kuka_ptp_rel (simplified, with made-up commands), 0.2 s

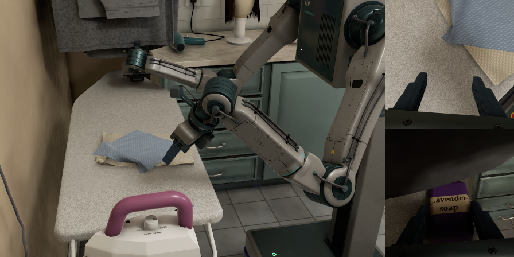R joints 37 9 74 -51 -101 72, 669 -499 904, -4 -84 -54, -100 4 0, 56. L joints 30 24 106 49 -104 -26, 628 294 964, 39 -39 -83, -71 -70 0, 61. Torso joints 719. Camera 764 1209 1482, -17 -88 -44, -98 19 0

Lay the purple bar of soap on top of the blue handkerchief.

R: PTP_REL {A1 0.12, A2 -0.43, A3 0.24, A4 -0.46, A5 -0.30, A6 -0.21}
R: GRIP(49.8)
